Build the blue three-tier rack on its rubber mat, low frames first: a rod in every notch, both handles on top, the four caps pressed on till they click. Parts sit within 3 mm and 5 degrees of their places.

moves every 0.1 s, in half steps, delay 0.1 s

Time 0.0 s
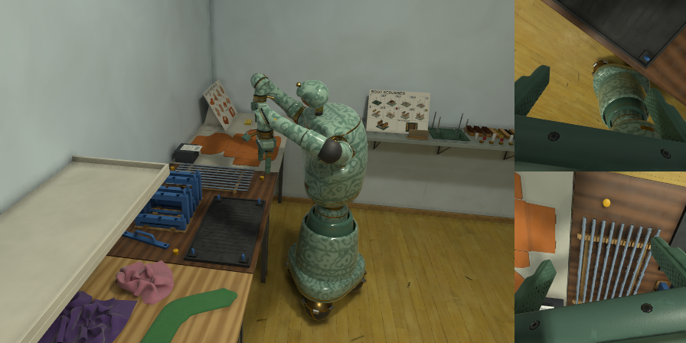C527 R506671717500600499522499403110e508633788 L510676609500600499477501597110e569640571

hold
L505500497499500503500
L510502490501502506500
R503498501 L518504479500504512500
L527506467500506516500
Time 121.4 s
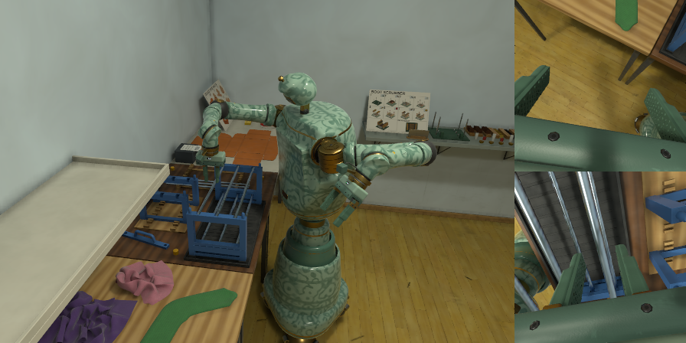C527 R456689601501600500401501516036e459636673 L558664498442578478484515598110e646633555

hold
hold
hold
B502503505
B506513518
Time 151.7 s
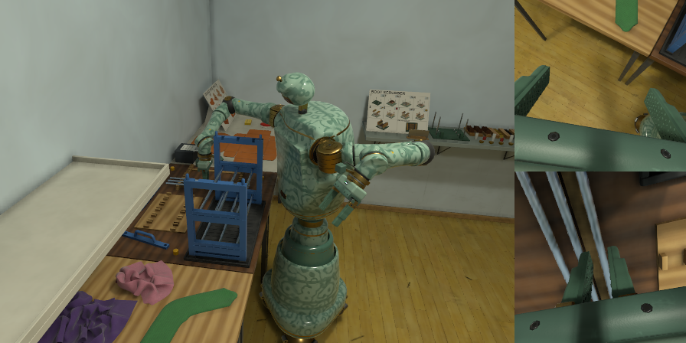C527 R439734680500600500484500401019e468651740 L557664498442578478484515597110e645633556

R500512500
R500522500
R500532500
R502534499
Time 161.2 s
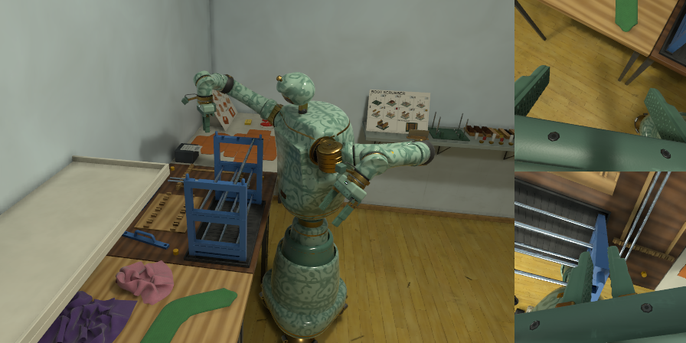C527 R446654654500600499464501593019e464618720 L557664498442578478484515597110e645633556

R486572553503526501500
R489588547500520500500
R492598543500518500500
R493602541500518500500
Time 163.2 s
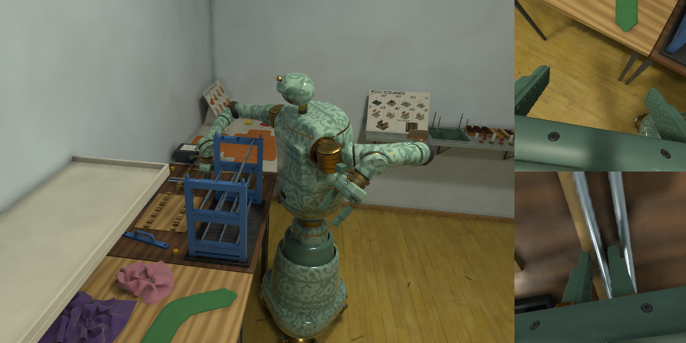C527 R440742687500600500516500599019e473660745 L557664498442578478484515597110e645633556

hold
hold
hold
R500500500500500500481
hold
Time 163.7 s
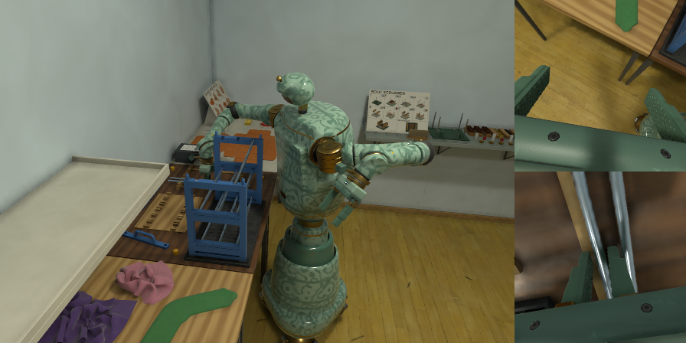C527 R440742687500600500516500599019e473660745 L557664498442578478484515597110e645633556

hold
hold
R502492499
R502480499
R501460497500498500500
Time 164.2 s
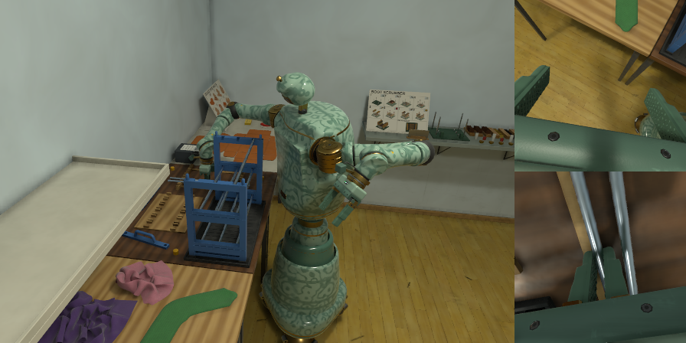C527 R440742687500600500516500599010e473660745 L557664498442578478484515597110e645633556

R502440495500496500500
R505418488499494498500
R506404483499492498500
R507394480501490497500
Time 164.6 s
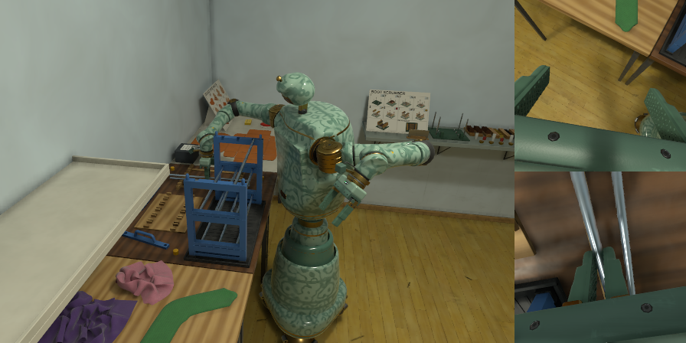C527 R441727685500600499512501599010e474654747 L557664499442578478484515597110e645633556

R509392479501490497500
R508390477501488497500
R508392477501488497500
R508392477501488497500e489452483
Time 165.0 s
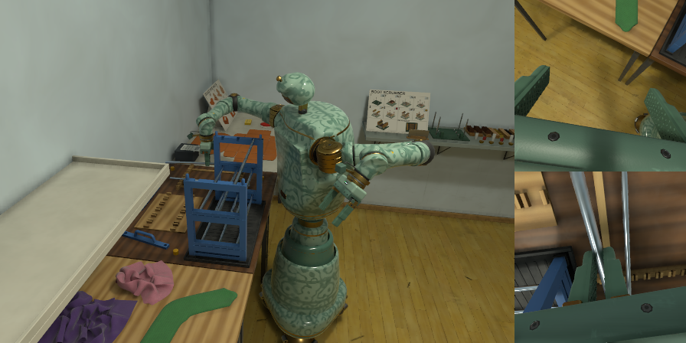C527 R442707681501600500506500600010e473649746 L557664498442578478484515597110e645633556

R508392477499488498500e489448481
R509390475499488498500
R511392474501488497500
R510392472501488497500
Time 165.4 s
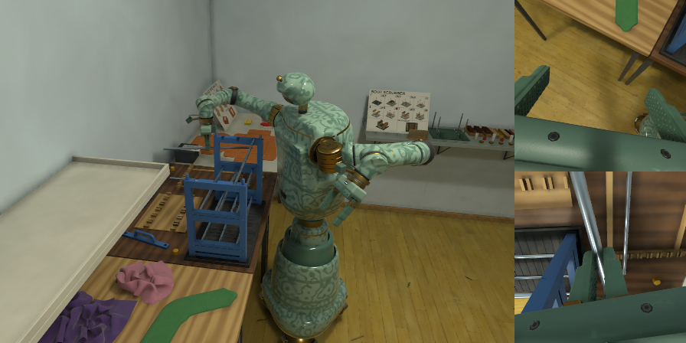C527 R444684676502600499497501600010e471638742 L557664499442578478484515597110e645633556

R511394471499486498500
R514400467499482498500
R516408459498480497500
R519424451498476497500
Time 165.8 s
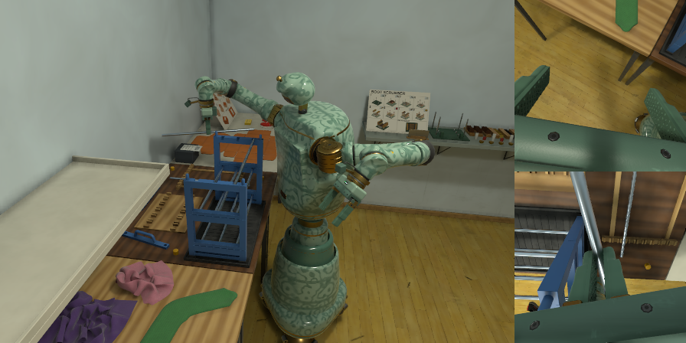C527 R447661670504600499485502599010e469627735 L557664499442578478484516597110e645633556

R521444443498470497500
R525464434498466497500
R526478428495464496500
R528488427495464496500
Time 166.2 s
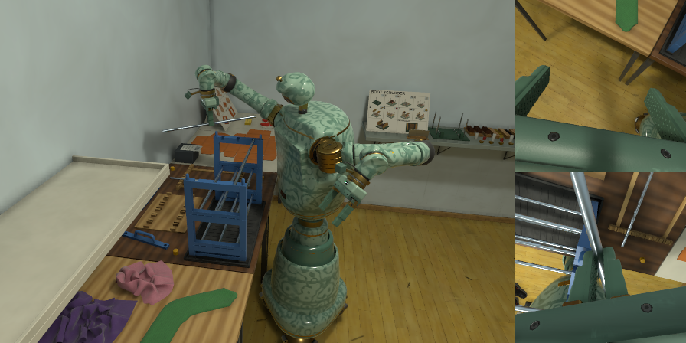C527 R451648657507600499465503593010e466617723 L557664499442578478484516597110e645633556

R528492427495464496500
R528496427494464494500
R528500427493464495500
R528504427493462495500
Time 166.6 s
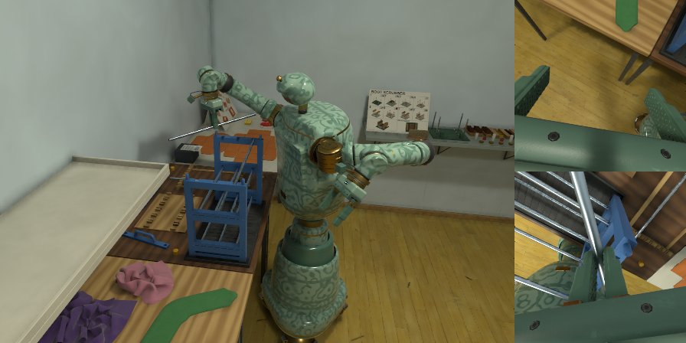C527 R457646642511599499441507580010e463615710 L557664498442578478484516597110e645633556

R528506427494462497500
R527508425494464497500
R529510424493464495500
R528514427493464495500
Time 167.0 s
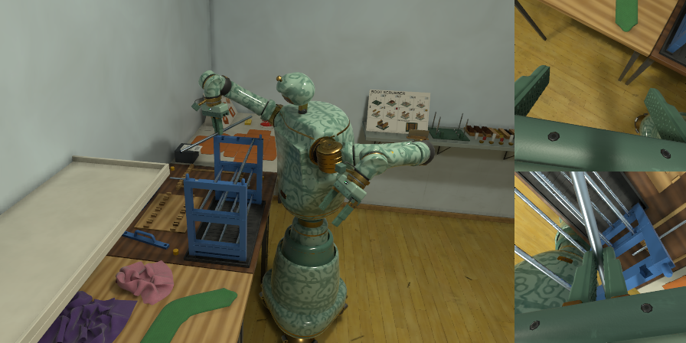C527 R464648624514599498419513558010e461615692 L557664498442578478484516597110e645633556

R529514429491464496500
R527516430491464496500
R527520430492464498500
R522524437492468498500
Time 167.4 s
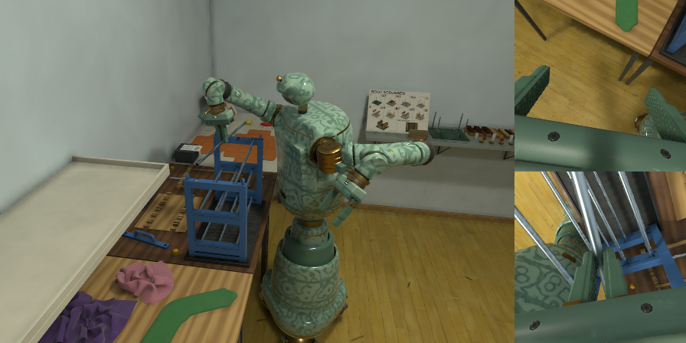C527 R470650610518598497409518536010e461616681 L557664498442578478484516597110e645633556

R519526451492476498500
R513528465495484498500
R506524483497490499500
R503516494
